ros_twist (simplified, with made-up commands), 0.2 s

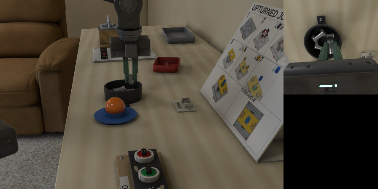R 436 -368 61, 6 8 -99, 82 -58 0, 12. Camera -221 -1161 394, 62 70 -35, 74 -67 -3

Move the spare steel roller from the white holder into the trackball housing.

twist: {linear: {x: -0.001, y: 0.002, z: -0.062}, angular: {x: 0.00, y: 0.00, z: 0.00}}
gripper: {position: 0.000}
